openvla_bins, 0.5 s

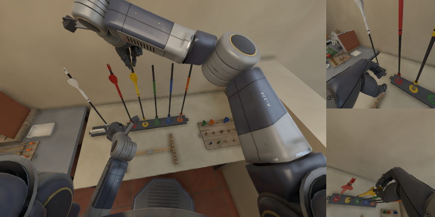R -127 -174 479, 4 57 82, 14 -81 56, 2, tips 15 37 124, 23 54 125, 5 54 124, -10 43 56, -22 42 51. L -200 106 633, 12 16 98, 88 44 -18, 22, tips 16 -28 125, 24 -66 125, 7 -65 126, -10 -40 66, -21 -39 60. Base. Camera 790, 0 -59 -81

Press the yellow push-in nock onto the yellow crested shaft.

127 134 137 128 128 128 0 127 130 127 128 127 127 128 128 128 128 128 128 128 128 128 128 128 128 128 128 128 61 128 128 128 128 128 128 128 128 128 128 128 128 128 128 128 128 128 128
